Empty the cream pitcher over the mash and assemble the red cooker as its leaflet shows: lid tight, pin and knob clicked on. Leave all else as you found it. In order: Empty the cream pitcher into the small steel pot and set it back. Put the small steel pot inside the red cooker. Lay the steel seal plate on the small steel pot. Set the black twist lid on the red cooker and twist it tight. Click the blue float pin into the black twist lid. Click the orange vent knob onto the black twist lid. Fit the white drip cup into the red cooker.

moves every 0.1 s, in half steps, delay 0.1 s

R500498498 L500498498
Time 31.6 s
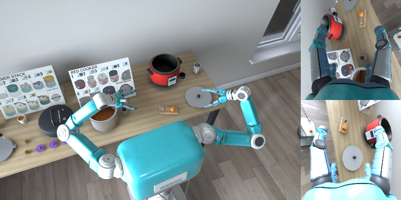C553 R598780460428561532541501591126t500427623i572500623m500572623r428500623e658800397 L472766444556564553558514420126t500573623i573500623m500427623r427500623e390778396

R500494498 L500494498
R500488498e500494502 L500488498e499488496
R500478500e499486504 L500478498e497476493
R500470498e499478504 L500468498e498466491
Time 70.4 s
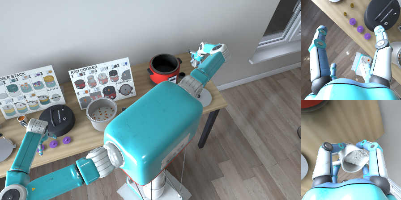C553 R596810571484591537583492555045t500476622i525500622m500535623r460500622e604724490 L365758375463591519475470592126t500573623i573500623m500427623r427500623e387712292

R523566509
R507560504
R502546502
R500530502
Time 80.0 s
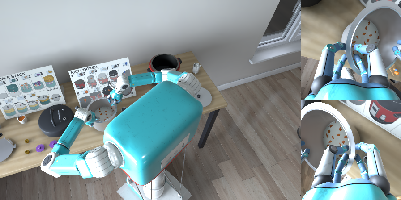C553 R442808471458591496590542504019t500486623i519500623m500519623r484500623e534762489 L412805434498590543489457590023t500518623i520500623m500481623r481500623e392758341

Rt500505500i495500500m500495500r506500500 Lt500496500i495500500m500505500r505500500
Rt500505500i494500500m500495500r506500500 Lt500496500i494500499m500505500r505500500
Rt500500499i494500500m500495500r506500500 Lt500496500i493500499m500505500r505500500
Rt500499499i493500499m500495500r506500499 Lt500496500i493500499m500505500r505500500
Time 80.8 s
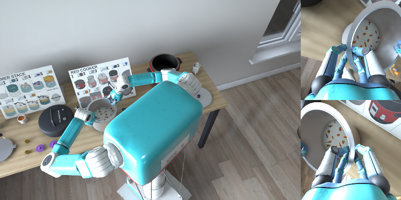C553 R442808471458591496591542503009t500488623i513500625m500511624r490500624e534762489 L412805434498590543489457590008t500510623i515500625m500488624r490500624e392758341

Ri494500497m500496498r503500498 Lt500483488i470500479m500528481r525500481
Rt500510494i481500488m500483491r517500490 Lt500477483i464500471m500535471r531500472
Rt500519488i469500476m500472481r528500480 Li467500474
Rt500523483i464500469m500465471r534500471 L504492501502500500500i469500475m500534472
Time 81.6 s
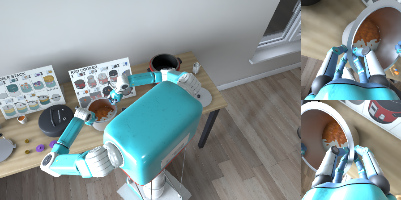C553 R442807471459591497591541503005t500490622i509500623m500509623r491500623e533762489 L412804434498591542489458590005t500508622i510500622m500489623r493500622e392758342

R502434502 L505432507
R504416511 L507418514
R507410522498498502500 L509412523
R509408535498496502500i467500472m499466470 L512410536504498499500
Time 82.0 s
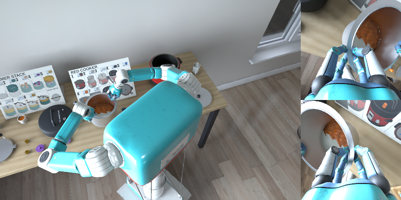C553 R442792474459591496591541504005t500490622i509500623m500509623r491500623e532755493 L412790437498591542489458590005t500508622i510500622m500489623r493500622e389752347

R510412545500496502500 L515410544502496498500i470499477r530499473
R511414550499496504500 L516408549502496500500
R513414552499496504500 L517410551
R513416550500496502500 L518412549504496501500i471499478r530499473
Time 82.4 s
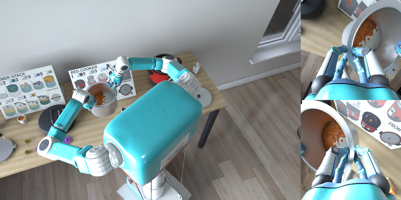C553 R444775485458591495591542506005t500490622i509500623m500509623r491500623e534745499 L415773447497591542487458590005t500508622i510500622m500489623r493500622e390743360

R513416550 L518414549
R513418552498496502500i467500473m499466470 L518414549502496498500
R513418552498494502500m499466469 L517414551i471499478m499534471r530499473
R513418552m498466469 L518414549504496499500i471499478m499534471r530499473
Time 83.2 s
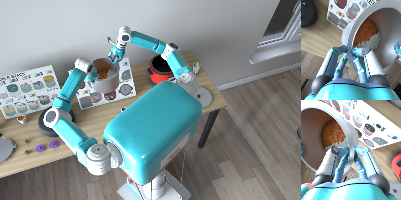C553 R449743509459591493590542510004t500491622i509500623m500508623r491500623e535725505 L422740470494591541483459589005t500508622i510500622m500489623r493500622e400719385

R518450574500496502500t499522484m498466469 L523446569504494499500i471498478m499535470r531498472
R517472569500496500500t499522484m498466469 L522470565i471498478m499535470r531498472
R515494561500496500500t499522484m498466469 L520490556504496501500i472498478m499535470r531498472
R511504541t499521485m498466469 L514500538t499479484i472498479m498535470r531498472
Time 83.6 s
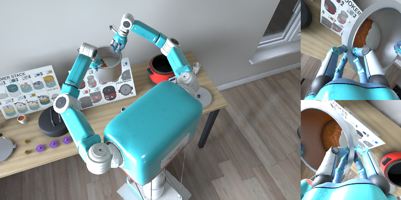C553 R453737524459591491590542513004t500491622i509500623m500509623r491500623e535719506 L427735484493591541480459589005t500508622i510500622m500489623r493500622e413710396

R507502524500498502500t499521484m498466468 L510500521504498499500t499479484i472498479m498535470r531498472
R504500509t499521485i468499475m498466469 L505496505t499479484i472498479m498535470r531498472
Rt499521484i468499475m498466468 Lt499479484i472498479m498535470r531498472
R503494497t499521484i468499475m497466468 Lt499479484i472498479m498535470r531498472
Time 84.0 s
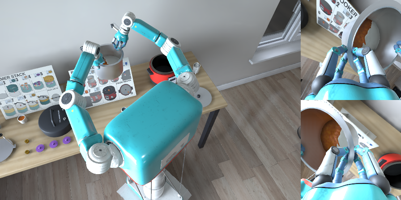C553 R453739528459591491590542514004t500491622i509500623m500508623r491500623e535719506 L427736488493591541479458588005t500508622i510500622m500489623r493500622e416710398

Rt499521484i469499475m497466468 Lt499479484i472498479m498535470r531498472
Rt499521485i469499475m497465468r534499471 L503490497i472498480m498535470r531498472
Rt499521485i469499476m497465468r534499471 Li472497480m498535470r531498472 B496500494
Rt499521485i469499476m497465468r534499471 Li472497480m498535470r531498472 B488500484
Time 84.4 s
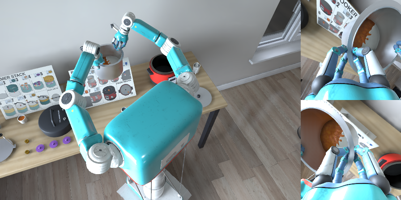C553 R454739528459591491590542513004t500491622i509500623m500508623r491500623e536719505 L428736488493591541479458589005t500508622i510500622m500489623r493500622e417710398

Rt499521485i469499476m497465468r534499471 Lt499479484i472497480m498535469r531498471 B479500472
R514488491t499521485i469499476m497465468r534499471 L512488491t499479484i473497480m498535469r531498471 B471500462
Rt499521485i469499477m497465468r534499471 L510488492t499479484i473497480m498535469r531498471 B463499450
R507492497t499521485i469499477m497465468r534499471 Lt499479484i473497480m498535469r531498471 B457499438
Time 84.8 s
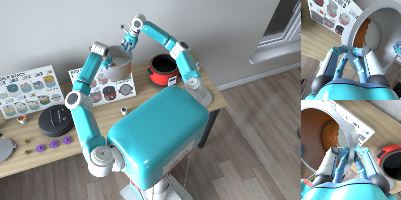C553 R475739522458591495591542505004t500491622i509500623m500508623r491500623e555719493 L446736485497591542487458590005t500508622i510500622m500489623r493500622e426710396

Rt499521485i470499477m497465468r534499471 L503490497t499479484i473497480m498535469r531498471 B451499425
Rt499521485i470499477m497465468r534499471 L505490497t499479484i473497481m498535469r531498471 B446498414
R508490494t499521485i470499477m497465468r534499471 L505490495t499479484i473497481m498535469r531498471 B443497406
R506490493t499521485i470499477m497465467r534499470 Lt499479484i473497481m498535469r531498471 B440497399
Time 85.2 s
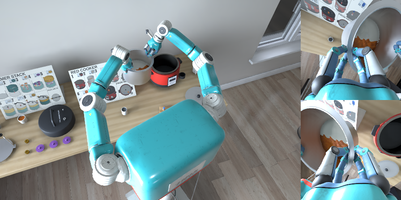C553 R516739508458591502590542489004t500491622i508500623m500508623r491500623e588719465 L480736476504591541503458591005t500508622i510500622m500489623r493500622e445710393

Rt499521484i470499477m497465467r534499470 L501492496t499479484i473497481m498535469r531498471 B439495397
R501494496t499521484i470499477m497465467r534499470 Lt499479485i474497482m498535469r531497471 B439493397
Rt499521485i470499478m497465467r534499470 Lt499479485i474497482m498535469r531497471 B441491399
Rt499521485i471499478m497465467r534499470 Lt499479485i474497482m498535469r531497471 B443489402
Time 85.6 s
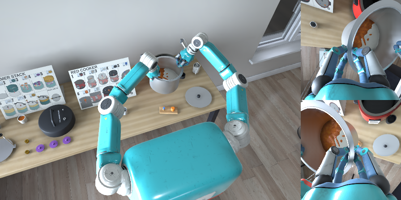C553 R561739483460591512585542469004t500491622i508500623m500508623r491500623e622720425 L519736460513591540523458588005t500508622i510500622m500489623r493500622e466710387

Rt499521485i471499478m497465467r534499470 Lt499479485i474497482m498535469r531497471 B448487408
Rt499521485i471499478m497465467r534499470 Lt499479485i474497482m498535469r531497471 B454484415
Rt499521485i471499478m497465467r534499470 Lt499479484i474497482m497535468r531497470 B461483422
R498496502t499521485i471499479m497465467r534499470 Lt499479484i474497482m497535468r531497470 B469481430
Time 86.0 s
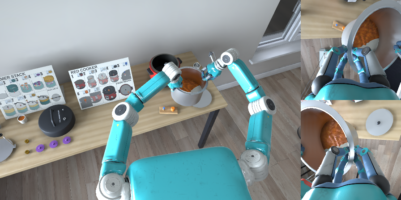C553 R590738457462591519579542455004t500491622i509500623m500508623r491500623e641720390 L545736442520591537538458583005t500508622i510500622m500489623r493500622e481710379

Rt499521485i471499479m496465467r534499470 Lt499479484i474497482m497535468r531497470 B478479441
R498494502t499521485i471499479m496465467r534499470 L496492501t499479485i474497483m497536469r531497471 B487478453
R496494501t498521485i471499479m496465466r534499470 Lt499479485i475497483m497536469r532497471
Rt498521485i472499479m496465466r534499470 Lt499479485i475496483m497536468r532497471 B508476472
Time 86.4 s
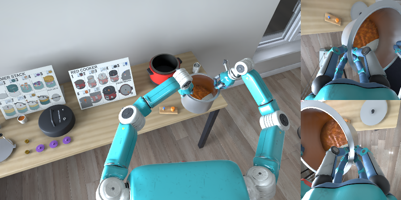C553 R603739446464591522575542448004t500491622i508500624m500508623r491500623e648719374 L557736434523591535545458579005t500508622i510500622m500489623r493500622e488710377

Rt498521485i472499479m496465466r534499470 Lt499479484i475496483m497536468r532497470 B519475490
R501498504t498521485i472499480m496465467r534499470 L501496504t499479484i475496483m497536468r532497470 B530474515
Rt498521485i472499480m496465466r534499470 Lt499479484i475496483m497536468r532497470 B539475522
Rt498521485i472499480m496465466r534499470 Lt499479485i475496483m497536468r532497470 B547476522
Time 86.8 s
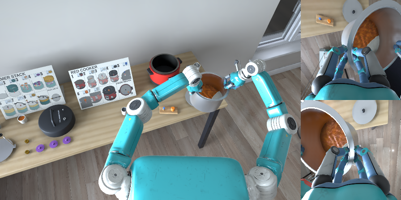C553 R612739453465591524571542444004t500491622i508500623m500508623r491500623e652719378 L565736444525591534550458576005t500508622i510500623m500489623r493500622e492710391

Rt498521485i472499480m496465466r534499470 L501490494t499479484i475496483m497536467r532497470 B554477522
R506492493t498521485i472498480m496465466r534499470 L506490493t499479484i475496483m497536467r532497470 B561478523
Rt498521485i473498481m496465466r534499470 Lt499479485i475496484m497536468r532497470 B566479523
Rt498521485i473498481m496465466r534499470 Lt499479485i476496484m497536468r532497470 B570480522
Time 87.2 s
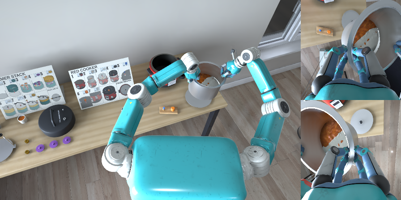C553 R613739476465591524571542444004t500491622i508500623m500508623r491500623e652719402 L566736467525591534550458576005t500508622i510500623m500489623r493500622e492710415

Rt498521485i473498481m496465466r534499470 Lt499480485i476496484m497536468r532497470 B573481522
Rt498521485i473498481m496465466r534499470 Lt499480484i476496484m497536467r532497470 B573482522
Rt498521485i473498482m496465466r534499470 L500490492t499480485i476496484m497536467r532497470 B572483523
Rt498521485i473498482m496465466r534499470 Lt499480485i476496484m497536467r532497470 B569484523
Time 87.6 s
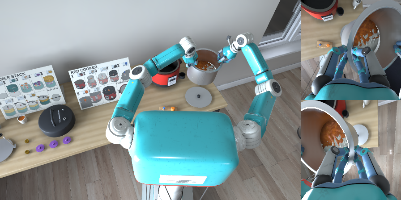C553 R614739506466591524571542443004t500491622i508500624m500508623r491500623e653719431 L567736497525591533550458576005t500508622i510500623m500489623r493500622e493710444

Rt498521485i474498482m496465466r534499470 Lt499480485i476496484m497536467r532497470 B565485523
Rt498521485i474498482m496465466r534499470 Lt499480485i476496485m497536467r532497470 B559486523
Rt498521485i474498482m496465466r534499470 Lt499480485i476496485m497536467r532497470 B552487523
Rt498521485i474498482m496465465r534499469 Lt499480485i477496485m497536467r532497470 B544488524
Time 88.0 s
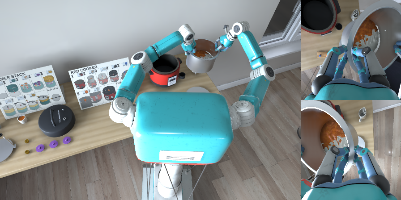C553 R614739529466591524571542443004t500491622i508500624m500508623r491500623e654719454 L567736521525591533551458576005t500508622i510500623m500489623r493500622e494710468

Rt498521485i474498482m496465465r534499469 Lt499480485i477496485m497536467r532497470 B535488524
Rt498521485i474498482m496465465r534499469 Lt499480485i477496485m497536467r532497470 B525488524
Rt498521485i474498482m496465465r534498469 Lt499480485i477496485m497536467r532497470 B515488525
R498490491t498521485i475498483m496465465r534498469 Lt499480485i477496485m497536467r532497470 B509489530
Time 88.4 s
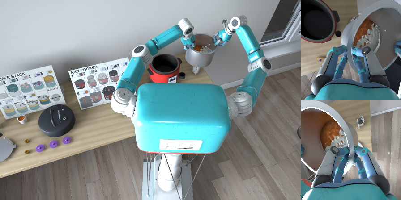C553 R612739540465591523572542445004t500490622i508500624m500508623r491500623e653719466 L565736530524591534549458577005t500508622i510500623m500489623r493500622e492710476

Rt498521485i475498483m495465465r534498469 Lt499480485i477495485m497536466r532497469 B509490531
Rt498521485i475498483m495465465r534498469 Lt499480485i477495485m497536466r532497469 B513491541
Rt498521485i475498483m495465465r534498469 L502494500t499480485i477495485m497536466r532497469 B516492559
R495496503500498502500t498521485i475498483m495465465r534498469 L495494503t499480485i477495485m497536466r532497469 B518494574
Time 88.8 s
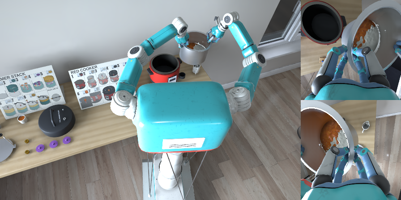C553 R599738549463591520577542452004t500490622i508500624m500508623r491500623e646719480 L553736535521591536542458581005t500508622i510500623m500489623r493500622e486710475

Rt498521485i475498483m495465465r534498469 Lt499480486i478495486m497536467r532497470 B518496579
Rt498521485i475498484m495465465r534498469 Lt498480485i478495486m497536466r532496469 B518498575
Rt498521485i475498484m495465465r534498469 Lt498480485i478495486m497536466r532496469 B516501561
Rt498521485i476498484m495465465r534498469 Lt498480485i478495486m496536466r532496469 B513504545
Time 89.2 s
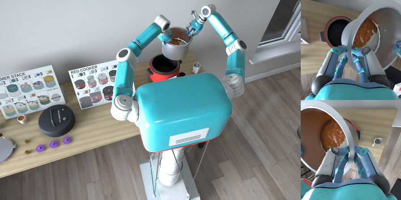C553 R566739565460591511585542469004t500491622i508500624m500508623r491500623e627719506 L524736542513591540524458588005t500508622i510500623m500489623r493500622e471710469

Rt498521485i476498484m495465465r534498469 Lt498480485i478495486m496536466r532496469 B509506525
R504490491t498521485i476498484m495465465r534498469 L504490493t498480485i478495486m496536466r532496469
R510490490t498521485i476498484m495465465r534498469 L510490492t498480485i478495486m496536466r532496469
R510490492502500502500t498521485i476498484m495465465r534498469 Lt498480485i478495487m496536466r532496469
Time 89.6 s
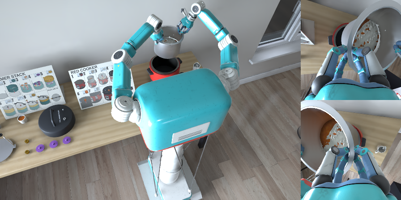C553 R559739568459591510587542473004t500491622i509500624m500508623r491500623e623719512 L518736543512591540520458589005t500508622i510500623m500489623r493500622e469710468

Rt498521485i476498485m495465465r534498469 L501490494t498480485i479495487m496536466r532496469
Rt498521485i476498485m495465465r534498469 Lt498480486i479495487m496536466r532496469
Rt498521485i476498485m495465465r534498469 Lt498480486i479495487m496536466r532496469
Rt498521485i477497485m495465465r534498469 Lt498480486i479495487m496536466r532496469
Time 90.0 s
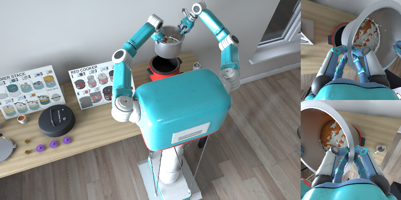C553 R559739568459591510587542473004t500491622i508500624m500508623r491500623e623719512 L519736544512591540520458589005t500508622i510500623m500489623r493500622e469710468

Rt498521485i477497485m495465464r534498469 Lt498480485i479495487m496536465r532496469
Rt498521485i477497485m495465464r534498469 Lt498480485i479495487m496536465r532496469
Rt498521485i477497485m495465464r534498469 Lt498480485i479495487m496536465r532496469
R503492497500500500500t498521485i477497485m495465464r534498469 L501494496500500500500t498480486i479495488m496536466r532496469 B500500500
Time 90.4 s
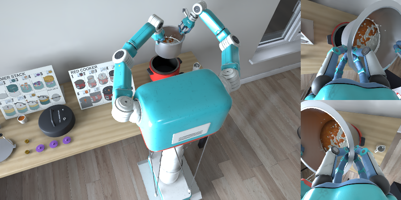C553 R560739568459591510587542473004t500491622i509500624m500508623r491500623e623719512 L519736543512591540520458589005t500508622i510500623m500489623r493500622e469710468

R503490495t498521485i477497485m495465464r535498468 Lt498480486i479494488m496537466r532496469
Rt498521485i477497485m495465464r535498468 Lt498481486i479494488m496536466r532496469
Rt498521485i478497486m495465464r535498469 Lt498481486i479494487m496536465r532496469
Rt498521485i478497486m495465464r535498469 Lt498481486i479494487m496536465r532496469
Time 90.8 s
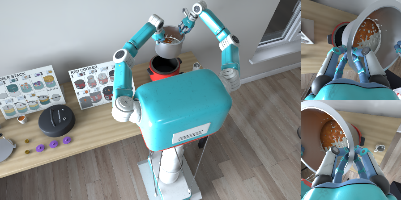C553 R560739568460591510587541473004t500491622i508500624m500508623r491500623e623719512 L519736543511591539521459589005t500508622i510500623m500489623r493500622e469709468

Rt498521485i478497486m495465464r535498469 Lt498481486i479494487m496536465r532496469
Rt498521485i478497486m495465464r535498468 Lt498481486i479494487m496536465r532496469
Rt498521485i478497486m495465464r535498468 Lt498481486i479494487m496536465r532496469
Rt498521485i478497486m495465464r535498468 Lt498481486i479494487m496536465r532496469
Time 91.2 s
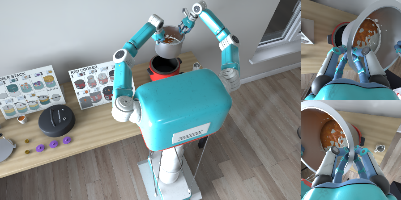C553 R560739568460591510587541473004t500491622i508500624m500508623r491500623e623719512 L519736543511591539521459589005t500508622i510500623m500489623r493500622e469709468

Rt497521485i478497486m495465464r535498468 Lt498481486i480494487m496536465r532496469
Rt497521485i478497486m495465464r535498468 Lt498481486i480494488m496536465r532496469
Rt497521485i478497486m495465464r535498468 Lt498481486i480494488m496537465r532496469
Rt497521485i478497486m495465464r535498468 Lt498481486i480494488m496537465r532496469
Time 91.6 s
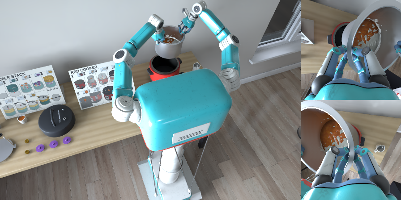C553 R560739568460591510587541473004t500491622i508500624m500508623r491500623e623719512 L519736543511591539521459589005t500508622i510500623m500489623r493500622e469709468

Rt497521485i479497486m495465464r535498468 Lt498481486i480494488m496537465r532496469
Rt497521485i479497486m495465464r535498468 Lt498481486i480494488m496537465r532496469
Rt497521485i479497487m495465465r535498468 Lt498481486i480494488m496537465r532496469
Rt497521485i479497487m495465464r535498468 Lt498481486i480494488m496537465r532496469
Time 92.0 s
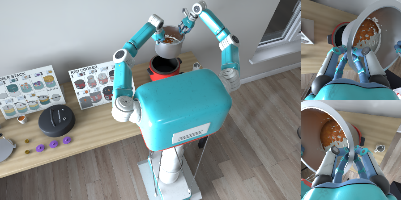C553 R560739568460591510587541473004t500491622i509500624m500508623r491500623e623719512 L519736543511591539521459589005t500508622i510500623m500489623r493500622e469709468

Rt497521485i479497487m495465465r535498468 Lt498481486i480494488m496537465r532496469
Rt497521485i479497487m495465465r535498468 Lt498481486i480494488m496537465r532495469
Rt497521485i479497487m495465465r535498468 Lt498481486i480494488m496537465r532495469
Rt497521485i479497487m495465465r535498468 Lt498481486i480494488m496537465r532495469
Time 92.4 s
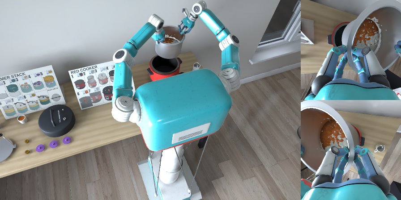C553 R560739568460591510587541473004t500491622i509500624m500508623r491500623e623719512 L519736543511591539521459589005t500508622i510500623m500489623r493500622e469709468

Rt497521485i479497488m495465465r535498468 Lt498481486i480494488m496537465r532495469
Rt497521485i479497488m495465465r535498468 Lt498481486i480494488m496537465r532495469
Rt497521485i479497488m495465465r535498468 Lt498481487i480494488m496537465r532495469
Rt497521485i479497487m495465465r535498468 Lt498481487i480494489m496537465r532495469
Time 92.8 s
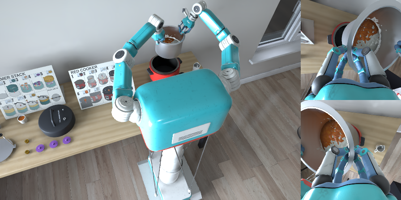C553 R560739568460591510587541473004t500491622i509500624m500508623r491500623e623719512 L519736543511591539521459589005t500508622i510500623m500489623r493500622e469709468

Rt497521485i479496487m495465465r535498468 Lt498481487i480494489m496537465r532495469
Rt497521485i479496487m495465465r535498468 Lt498481486i480494488m496537464r532495469
Rt497521485i479496487m495465465r535498468 Lt498481487i480494488m496537465r532495469
Rt497521485i480496487m495465465r535498468 Lt498481487i480494488m496537465r532495469
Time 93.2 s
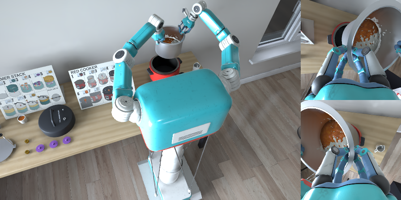C553 R560739568460591510587541473004t500491622i509500624m500508623r491500623e623719512 L519736543511591539521459589005t500508622i510500623m500489623r493500622e469709468

Rt497521485i480496487m495465465r535497467 Lt498481487i480494488m496537465r532495469
Rt497521485i480496488m495465465r535497468 Lt498481486i480494488m496537464r532495469
Rt497521485i480496488m495465465r535497468 Lt498482486i480494488m495537464r532495469
Rt497521485i480496488m495465465r535497467 Lt498482486i481494488m495537464r532495469
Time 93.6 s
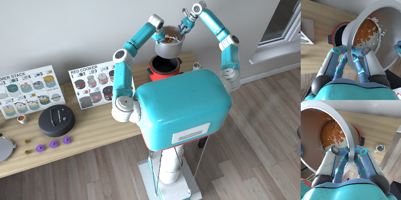C553 R560739568460591510587541473004t500491622i509500624m500508623r491500623e623719512 L519736543511591539521459589005t500508622i510500623m500489623r493500622e469709468

Rt497521485i480496488m495465465r535497467 Lt498482487i481494488m495537464r532495469
Rt497521485i480496488m495465465r535497467 Lt498482487i481494488m495537464r532495469
Rt497521485i480496488m495465465r535497467 Lt498482487i481494488m495537464r532495469
Rt497521485i480496488m495465465r535497467 Lt498482487i481494489m495537464r532495469
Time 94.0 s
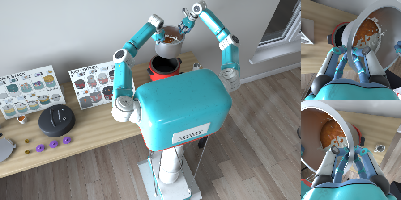C553 R560739568460591510587541473004t500491622i509500624m500508623r491500623e623719512 L519736543511591539521459589005t500508622i510500623m500489623r493500622e469709468

Rt497521485i480496488m495465465r535497467 Lt498482487i481494489m495537464r532495469
Rt497521485i480496488m495465465r535497467 Lt498482487i481494489m495537464r532495469
Rt497521485i480496488m495465465r535497467 Lt498482487i481494489m495537464r532495469
Rt497521485i480496488m495465465r535497467 Lt498482487i481494489m495537464r532495469
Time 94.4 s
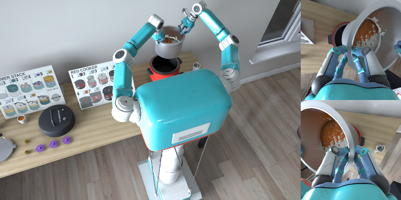C553 R560739568460591510587541473004t500491622i509500624m500508623r491500623e623719512 L519736543511591539521459589005t500508622i510500623m500489623r493500622e469709468

Rt497521485i480496488m495465465r535497467 Lt498482487i481494489m495537464r532495469
Rt497521485i480496488m495465465r535497467 Lt498482487i481494489m495537464r532495469
Rt497521485i480496488m495465465r535497467 Lt498482487i481494489m495537464r532495469
Rt497521485i480496488m495465465r535497467 Lt498482487i481494489m495537464r532495469
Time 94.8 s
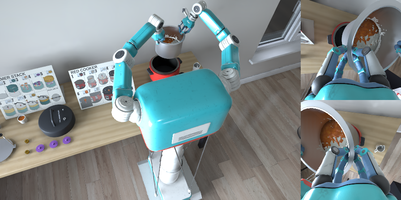C553 R560739568460591510587541473004t500491622i509500624m500508623r491500623e623719512 L519736543511591539521459589005t500508622i510500623m500489623r493500622e469709468

Rt497521485i480496488m495465465r535497467 Lt498482487i481494489m495537464r532495469
Rt497521485i480496488m495465465r535497467 Lt498482487i481494489m495537464r532494469
Rt497521485i480496488m495465465r535497467 Lt498482488i481494489m495537464r532494469
Rt497521485i480496488m495465465r535497467 Lt498482488i481494489m495537464r532494469
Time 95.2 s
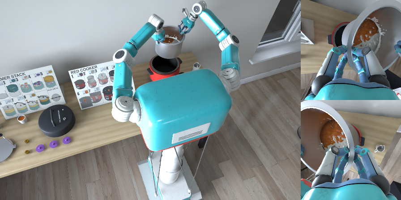C553 R560739568460591510587541473004t500491622i509500624m500508623r491500623e623719512 L519736543511591539521459589005t500508622i510500623m500489623r493500622e469709468

Rt497521485i480496488m495465465r535497467 Lt498482488i481494489m495537464r532494469
Rt497521485i480496488m495465465r535497467 Lt498482487i482494489m495537464r532494469
Rt497521485i481496488m495465465r535497467 Lt498482487i482494489m495537464r532494469
Rt497521485i481496488m495465465r535497467 Lt498482487i482494489m495537464r532494469
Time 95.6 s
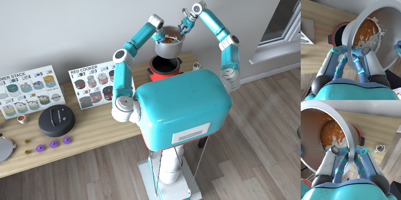C553 R560739568460591510587541473004t500491622i509500624m500508623r491500623e623719512 L519736543511591539521459589005t500508622i510500623m500489623r493500622e469709468

Rt497521485i481496488m495465465r535497467 Lt498482488i482494490m495537464r532494469
Rt497521486i481496489m495465466r535497467 Lt498482488i482494490m495537464r532494469
Rt497521486i481496489m495465466r535497467 Lt498482488i482494490m495537464r532494469
Rt497521485i480496489m495465466r535497467 Lt498482488i482494490m495537464r532494469
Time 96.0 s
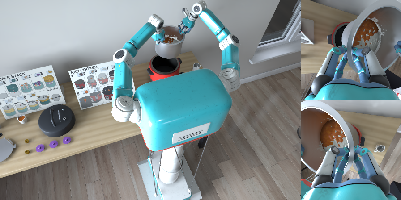C553 R560739568460591510587541473004t500491622i509500624m500508623r491500623e623719512 L519736543511591539521459589005t500508622i510500623m500489623r493500622e469709468

Rt497522484i480496488m495465466r535497467 Lt498482488i482494490m495537464r532494469
Rt497521484i480496488m495465466r535497467 Lt498482488i482494490m495537464r532494469
Rt497521485i480496488m495465466r535497467 Lt498482488i482494490m495537464r532494469
Rt497521485i480496488m495465466r535497467 Lt498482488i482494490m495537464r532494469
